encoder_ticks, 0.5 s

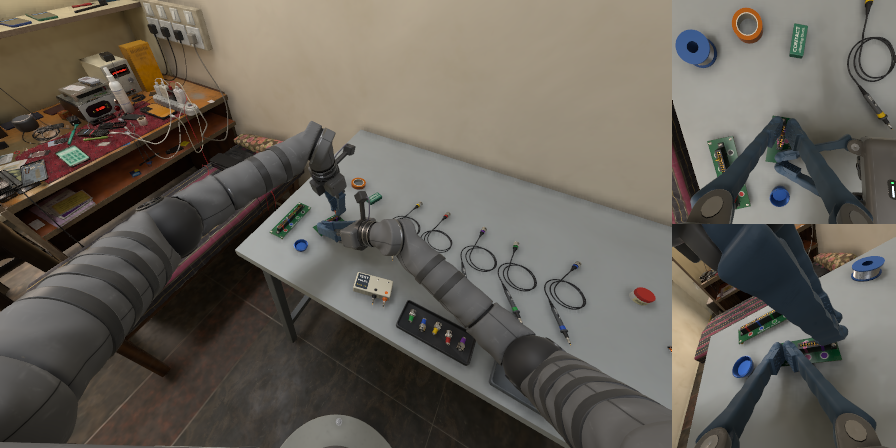R joints 29 17 -44 85 -139 43 -19, 627 50 803, 52 71 -48, 71 -67 -22, 0. L joints 67 10 -70 59 -143 90 -33, 677 7 833, 17 -20 -97, -77 -63 0, 6. Camera 97 2 1424, 66 1 -75, 2 -100 0
2381,2245,1542,3020,464,2538,1828,0,2811,2157,1248,2718,426,3075,1678,6

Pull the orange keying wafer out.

2385,2243,1549,3029,446,2570,1835,0,2813,2187,1251,2747,421,3088,1705,0
